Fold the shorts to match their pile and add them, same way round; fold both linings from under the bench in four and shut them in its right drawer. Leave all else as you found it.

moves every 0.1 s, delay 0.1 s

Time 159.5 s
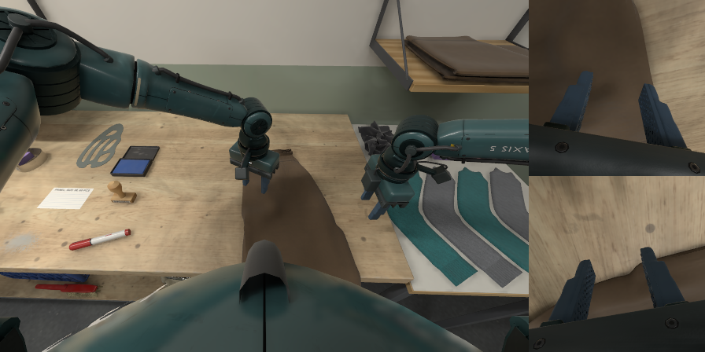C548 R563612323500600500501500400046e618530281 L493615343500600500408500540046e435524312 E500549

R503497499 L509498510501483500500
R504497500 L509498509500482500500e513501501
R504496500 L508498509500482500500e512499500
R504496499 L508497510500483500500e511500500
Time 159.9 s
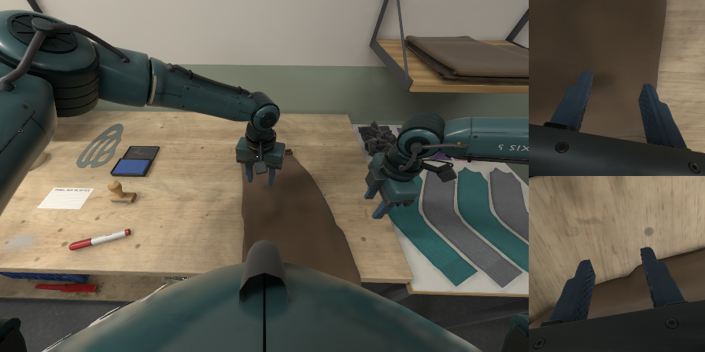C548 R565610323500600500501500400046e619529279 L496614347500600500401500514046e440525313 E500549

R503496499 L508497510500483500500e510502500
R504497499 L508498510501482500500e511502500
R504497499 L508499510501482500500e511501499
R504496499 L508498510500482500500
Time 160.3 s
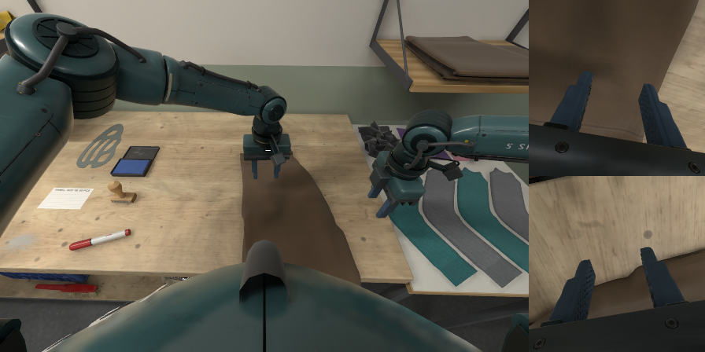C548 R567609323500600500501500400046e620529278 L500613351500600500401500487046e445526313 E500549

R503496500 L509497510500483500500
R503497500 L507498507500487499500
L503500503501494499500
L500500501
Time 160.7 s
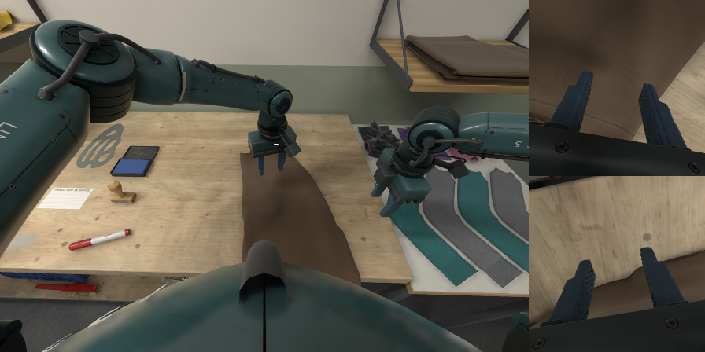C548 R568607322500600500501500400046e621529276 L502612354500600500405500469046e448527313 E500549

hold
hold
B500498500
B500493500
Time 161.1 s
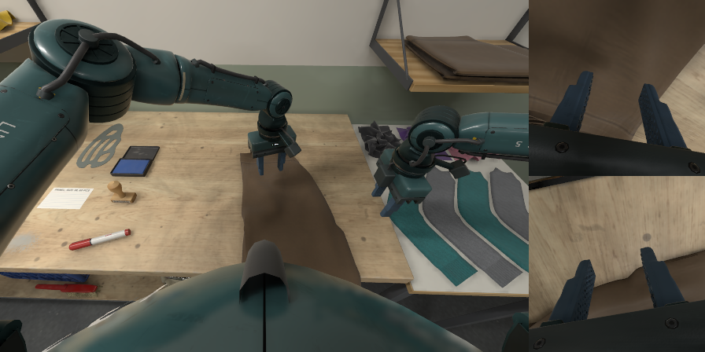C548 R568607322500600500501500400046e621529276 L502612355501600500405501469046e448527313 E500549

B500485501
B500477501
B500472501
B500469501
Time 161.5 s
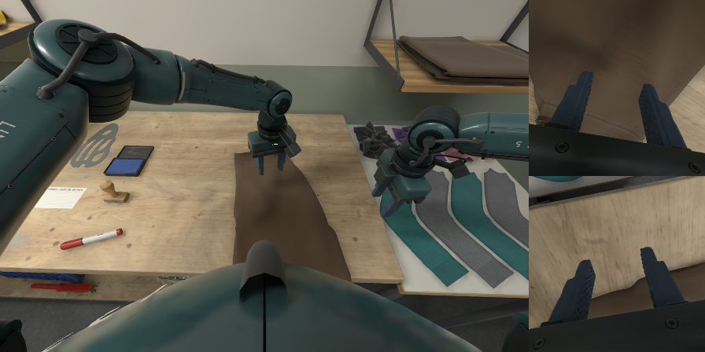C548 R568607322500600500501500400046e620529276 L502612355501600500405501469046e447527313 E500549

B500468501
B500470501
B500473501
B500479501
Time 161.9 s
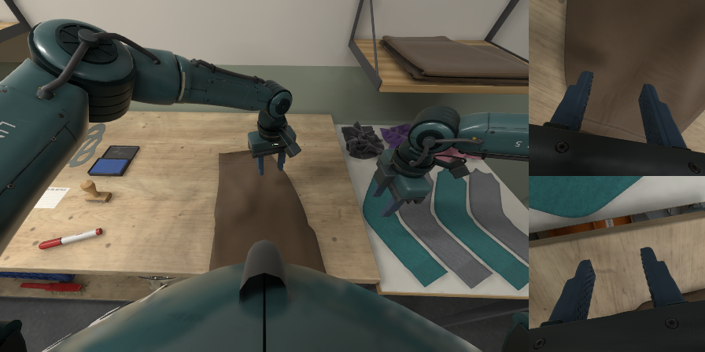C548 R568607322500600500501500400046e621529276 L502612355500600500405500469046e448527313 E500549

B500486500
B500493500
hold
hold
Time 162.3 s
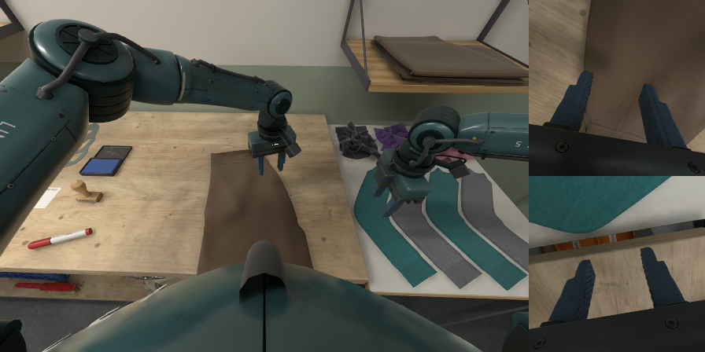C548 R568607322500600500501500400046e621529276 L502612355500600500405500469046e448527313 E500549

hold
hold
hold
L503508504499500502500
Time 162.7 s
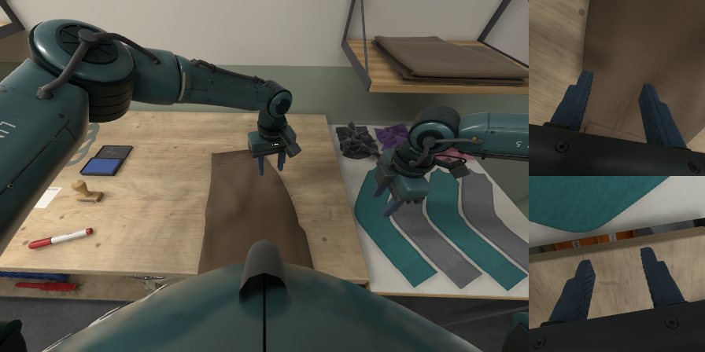C548 R568607322500600500501500400046e621529276 L502612355500600500405501469046e448527313 E500549

L506516509499500503500
L509520511499500504500
Re500499500 L509519512499500504500e524531496
L509519511499501504500e526535493
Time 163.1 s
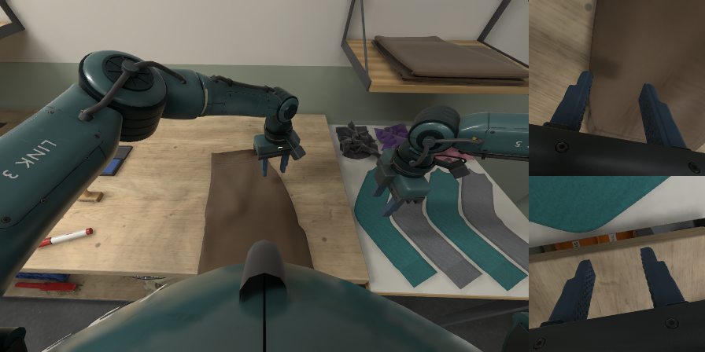C548 R568607322500600500501500400046e621528276 L505620359495600498405495469046e458538312 E500549

L507518510499500503500e527532490
L504511506500500502500e519519493
Le506506497
hold
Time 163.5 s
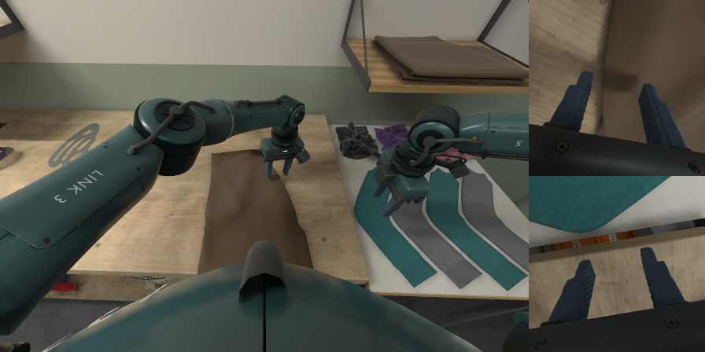C548 R568607322500600500501500400046e621528276 L507625362492600497405491469046e465547309 E500549

hold
L500504500
L499509500
L499512500
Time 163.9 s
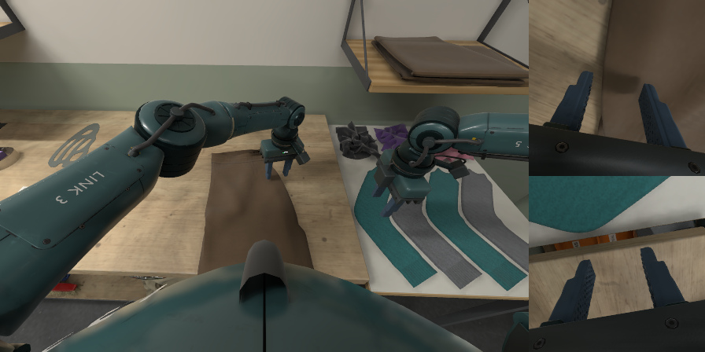C548 R568608322500600500501500400046e621528276 L507627362492600498405491469046e466548309 E500549

L499511500
L500509499
L500506500
L501505500
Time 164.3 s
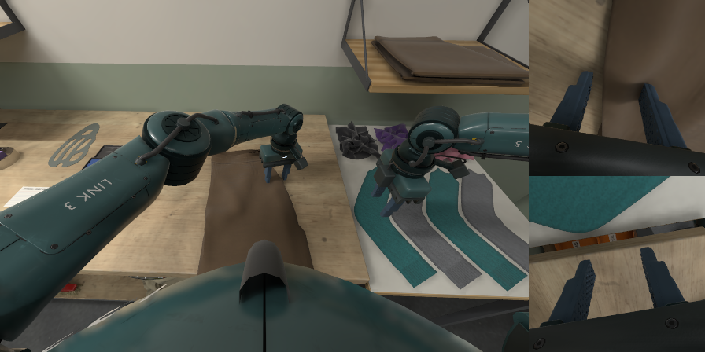C548 R568608322500600500501500400046e621528276 L507631362492600498405491469046e467551308 E500549

L501505500
L500504500
hold
hold
L499502500500500500491
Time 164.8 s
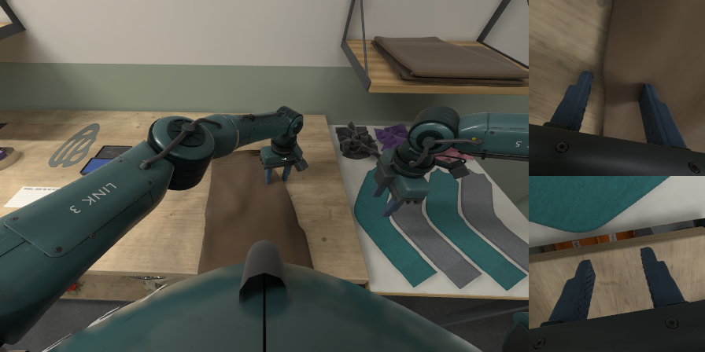C548 R568608323500600500501500400046e621528277 L507632362492600498405491469046e468552307 E500549

hold
hold
L501502500500500500497
hold
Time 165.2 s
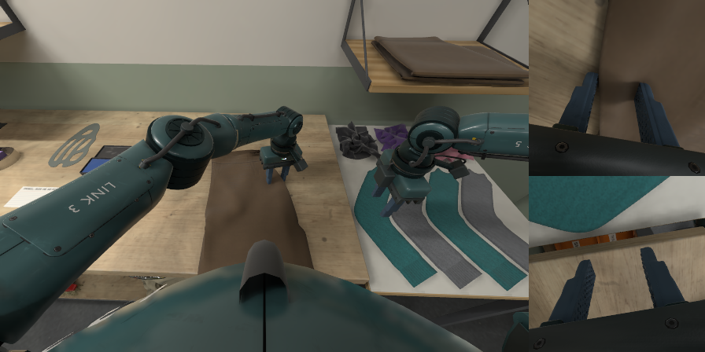C548 R568608323500600500501500400046e621528277 L507632362491600498405491469035e468552307 E500549

hold
hold
L501502500500500499492
hold
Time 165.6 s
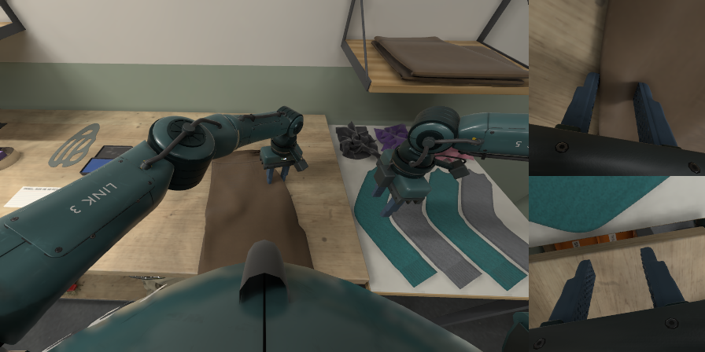C548 R568608323500600500501500400046e621528277 L507632362491600498405491470031e468552307 E500549

hold
hold
L501502501500500500490
hold
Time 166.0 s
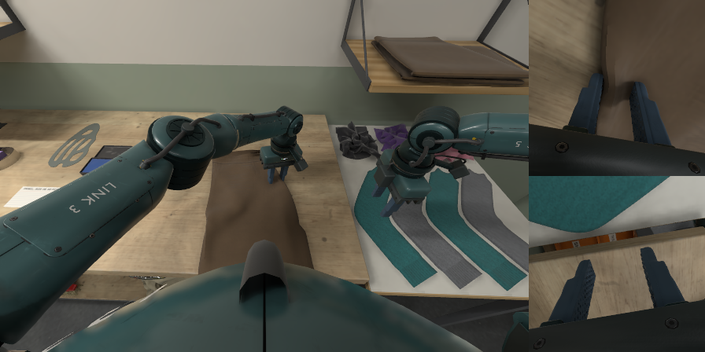C548 R568608323500600500501500400046e621528277 L507632362491600497405491470024e468553307 E500549

L501503500
L501503500500500499500
L501503500500500499491
L501503500500500499491
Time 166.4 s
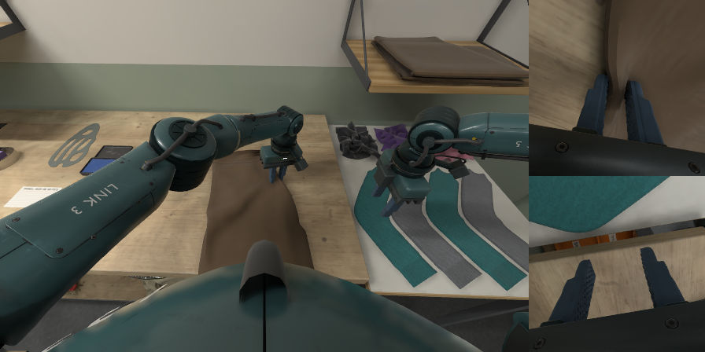C548 R568607323500600500501500400046e621528277 L507631362491600497405491469015e468553307 E500549

L500503499500500500494
L500503499500500500494
L500504499500500500495
L500504500500500499495
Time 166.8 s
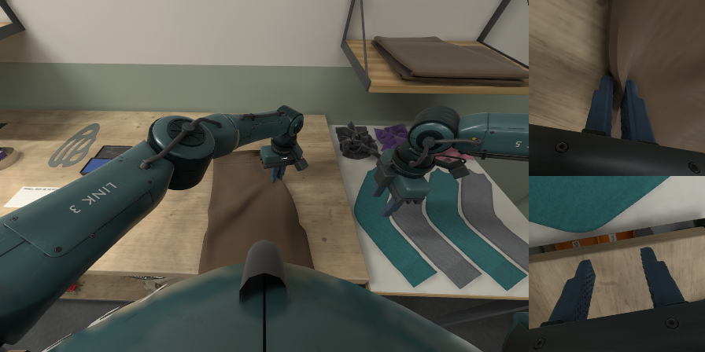C548 R568608323500600500501500400046e621528277 L507631362491600498405491470009e468552307 E500549

hold
hold
hold
hold
L498500499
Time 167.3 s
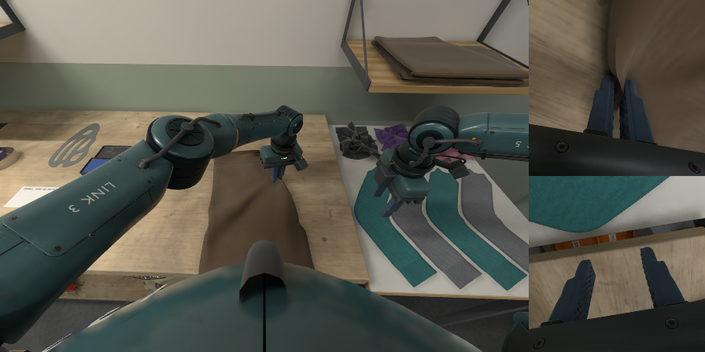C548 R568608323500600500501500400046e621528277 L507631362492600498405492470008e468552308 E500549

L497496500
L497494501
L498492500
L497491500
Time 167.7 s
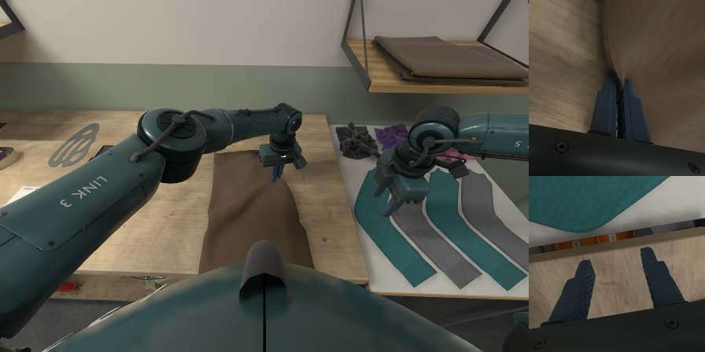C548 R568607322500600500501500400046e621528276 L506629362492600498405492470004e464549309 E500549

L497489501500500500490
L493484502500501499500
L489479502500502498500
L488476502500503498500
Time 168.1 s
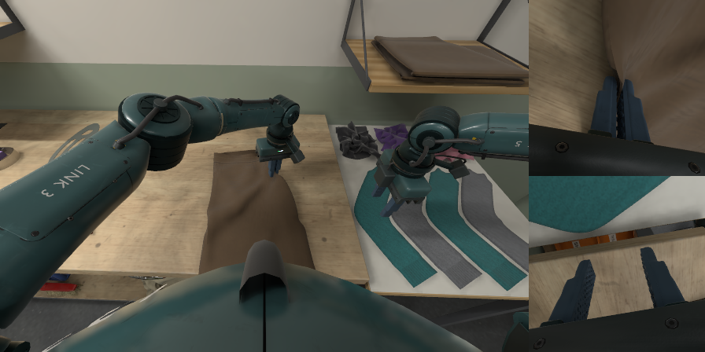C548 R568608322500600500501500400046e621528276 L503622362494600498404493471004e458544312 E500549

L488475501500504497500
L488475501501504497500
L487475501501503497500
L488476501500503498500
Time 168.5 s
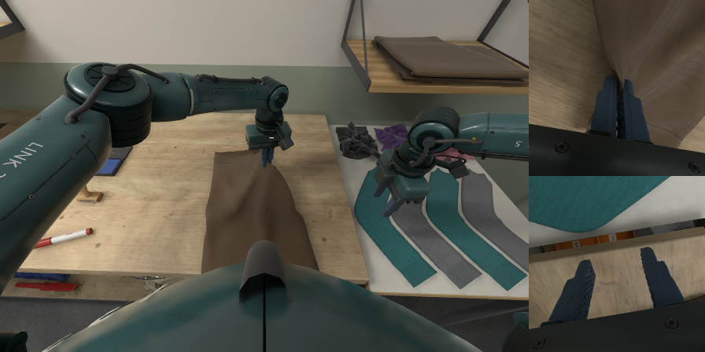C548 R568608322500600500501500400046e621528276 L498611363498600500403498476004e447535313 E500549

L489477501500503498500
L493486501500502498500
L497495501500501499500
hold
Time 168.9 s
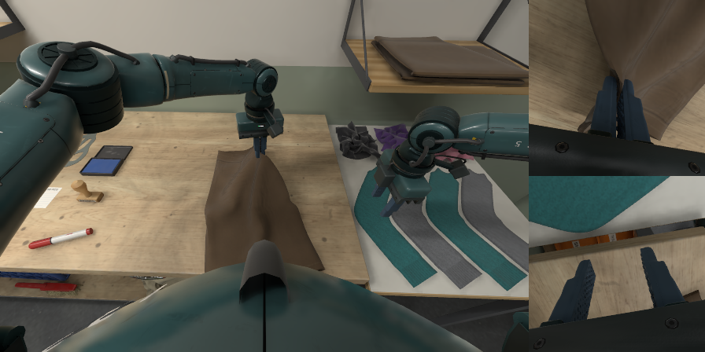C548 R568608322500600500501500400046e621528276 L495605363500600500402500479004e442532314 E500549

hold
hold
hold
L490493500500503500500e491491499
L480486501500506500500e482486498
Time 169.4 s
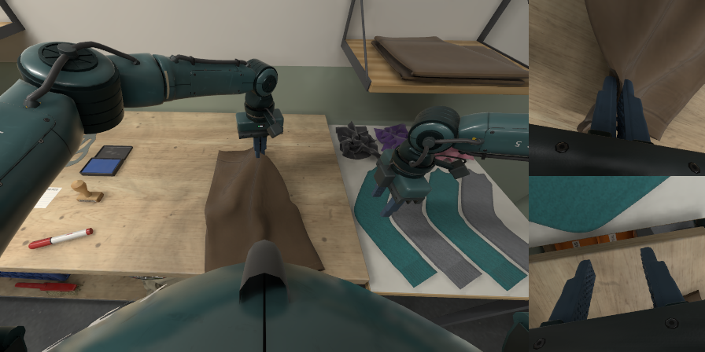C548 R568608322500600500501500400046e621528276 L494605363500600500402500480004e440531313 E500549

L475482501500507500500
L475483500500507500500
L475482501500507500500
L475483501500507500500
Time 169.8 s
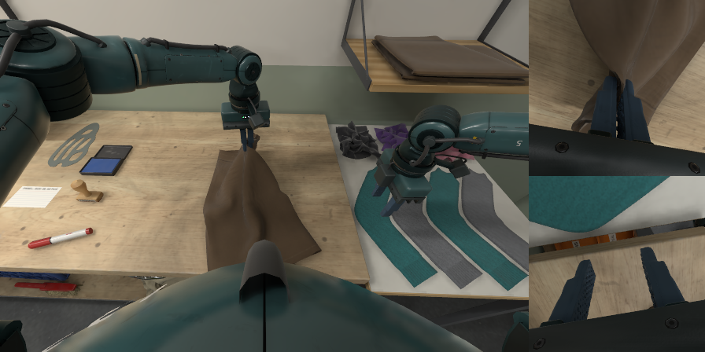C548 R568607322500600500501500400046e621528276 L484597363500600500401500490004e430525312 E500549

L476483501500507500500
L478485501499507500500
L486490501
L495496500
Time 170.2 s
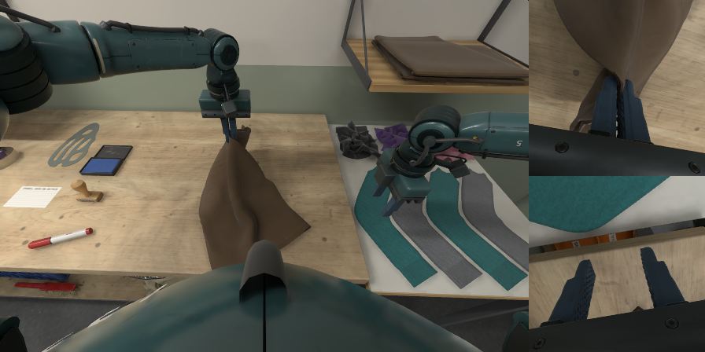C548 R568607322500600500501500400046e621528276 L474590364501600500400501500004e423522310 E500549

hold
hold
hold
B500501500
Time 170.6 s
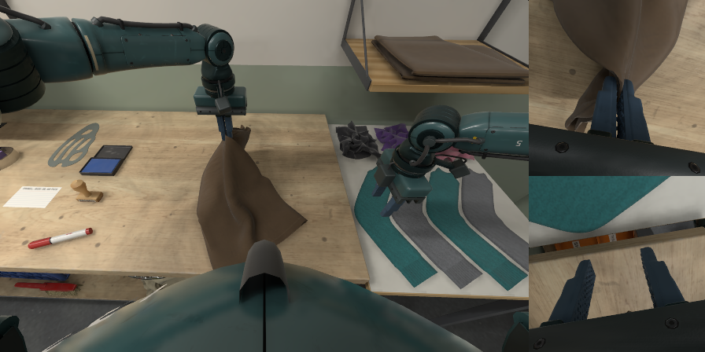C548 R568607322500600500501500400046e621528276 L473590363500600500400500500004e423522310 E500549

B500505500
B500510500
B500516500
B500521500
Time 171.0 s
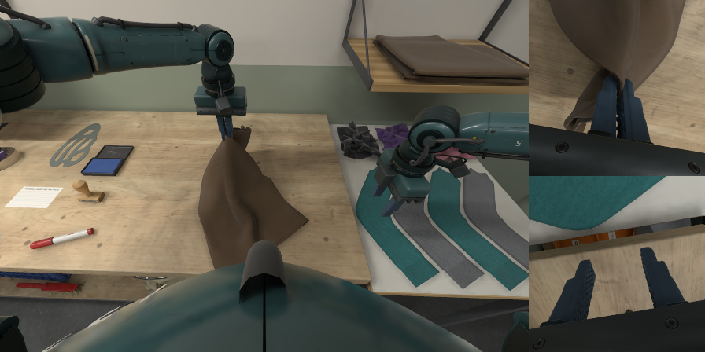C548 R568607322500600500501500400046e620528276 L473590363500600500400500500004e421522310 E500549

B500526500
B500530500
B499533500
B499534501
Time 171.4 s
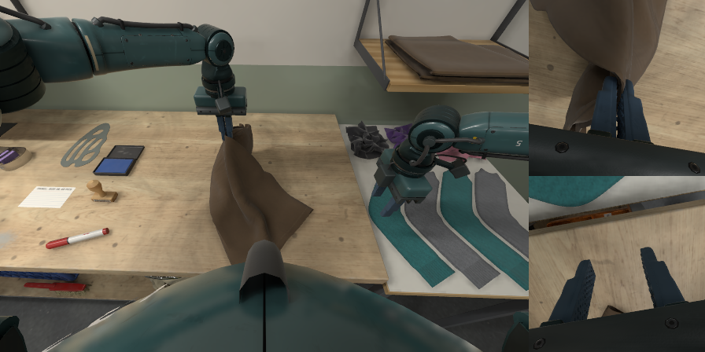C548 R568607322500600500501500400046e619528276 L474590363500600500400500500004e421522310 E500549

B500535501
B500536500
B500535500
B500532500
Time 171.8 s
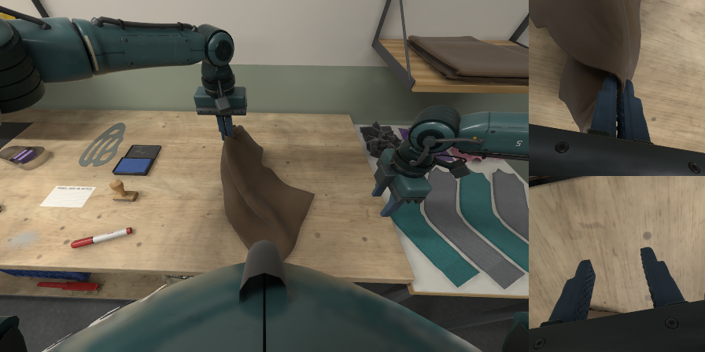C548 R568607322500600500501500400046e619528276 L474590363501600500400501500004e421522310 E500549

B500529500
B500526500
B500521500
B500516500
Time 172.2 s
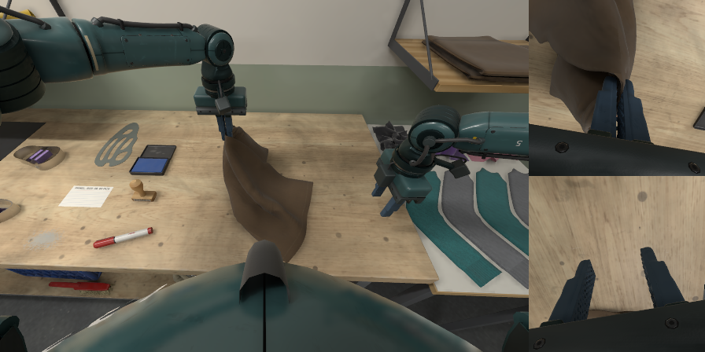C548 R568607322500600500501500400046e620528276 L474590363501600500400501500004e422522310 E500549

B499510500
B500505500
hold
hold
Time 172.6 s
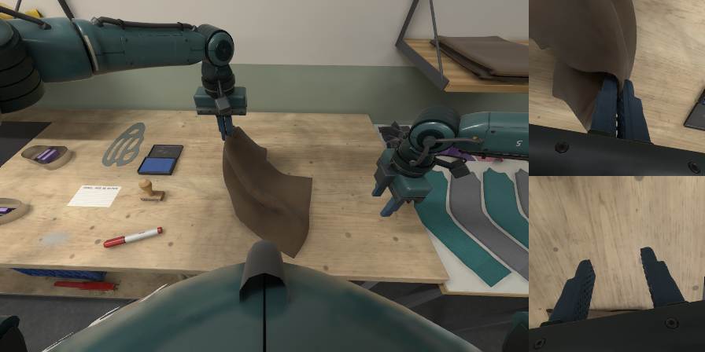C548 R568607323500600500501500400046e621528277 L474590363501600500400501500004e423522310 E500549

hold
hold
hold
hold
